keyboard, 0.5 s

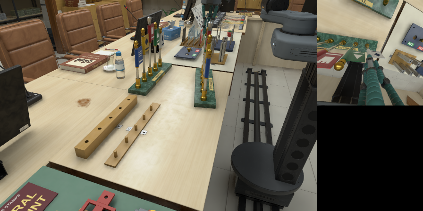R 266 269 1231, -1 100 0, -67 -1 74, 20. Base. Camera 535, 0 52 86, 100 0 0

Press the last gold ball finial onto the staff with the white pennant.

> f11 x11
